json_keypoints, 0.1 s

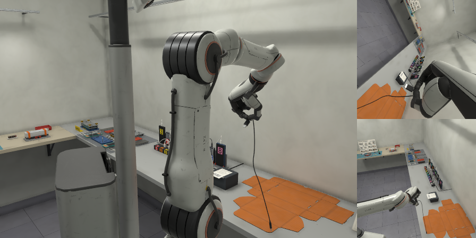R 469 385 1268, 48 17 -86, -34 94 0, 0, tips 24 56 155, 27 73 157, 10 63 90, -14 61 80, -31 59 72. Base. Camera -173 -545 1538, 34 91 -24, 94 -35 -1
{"arm": {"points": [411.3, 363.9, 1371.1, 471.9, 375.3, 1267.7, 465.2, 394.2, 1267.8], "thumb": [24.0, 55.9, 155.2], "index": [26.6, 73.3, 157.1], "middle": [9.6, 63.4, 89.9], "ring": [-14.2, 61.1, 80.3], "little": [-31.4, 59.4, 72.5]}, "base": [0.0, 0.0, 0.000]}

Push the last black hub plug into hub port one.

{"arm": {"points": [411.3, 363.5, 1371.3, 471.9, 374.9, 1267.9, 465.2, 393.7, 1267.9], "thumb": [24.4, 60.8, 153.0], "index": [27.8, 67.9, 153.8], "middle": [9.5, 63.5, 90.1], "ring": [-14.3, 61.2, 80.4], "little": [-30.9, 59.4, 72.4]}, "base": [-2.1, 7.3, 0.000]}
